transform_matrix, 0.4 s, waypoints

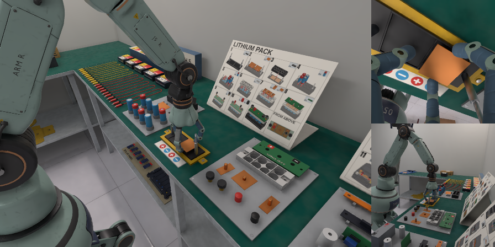R 402 -28 21, 0 0 -100, 1 -100 0, 57, tips 0 -35 146, 33 17 146, -33 18 147. Base. Camera 73 -491 490, 48 67 -57, 79 -62 -5
matrix: 1.000 0.008 -0.001 0.402 0.008 -1.000 0.004 -0.028 -0.001 -0.004 -1.000 0.021; gripper: 0.057; thumb: 0.000 -0.035 0.146; index: 0.033 0.017 0.146; middle: -0.033 0.018 0.147
base: 0.000 0.000 0.000

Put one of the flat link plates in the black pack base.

gripper: 0.063; thumb: 0.000 -0.040 0.147; index: 0.034 0.019 0.146; middle: -0.035 0.020 0.147
